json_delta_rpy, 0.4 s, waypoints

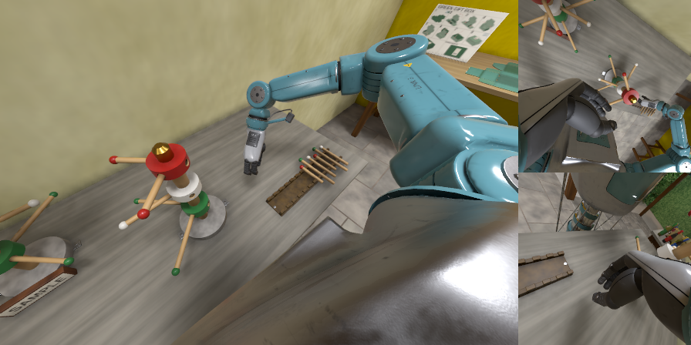R 431 -250 134, 6 -9 -99, -52 85 -11, 18, tips 15 30 125, 21 63 125, 4 63 125. L 434 154 521, -24 -94 -26, -8 -25 97, 20, tips 15 -29 124, 21 -64 126, 4 -64 125. Base. Head -36 53. Camera 131 -43 587, 49 -35 -80, -59 -81 0

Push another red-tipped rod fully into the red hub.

{"right": {"position": {"x": 0.0, "y": -0.5, "z": -0.2}, "grip": 0.18, "thumb": {"thumb_x": 0.0, "thumb_y": 0.0, "thumb_z": -0.3}, "index": {"index_x": 0.3, "index_y": -0.1, "index_z": 0.0}, "middle": {"middle_x": 0.0, "middle_y": 0.2, "middle_z": 0.1}}, "left": {"position": {"x": 0.0, "y": -0.8, "z": 0.1}, "thumb": {"thumb_x": 0.1, "thumb_y": -0.1, "thumb_z": 0.0}, "index": {"index_x": -0.2, "index_y": 0.2, "index_z": -0.2}, "middle": {"middle_x": -0.5, "middle_y": -0.1, "middle_z": 0.0}}, "base": {"forward": 5.5, "left": -20.1, "turn_left": -7.0}}
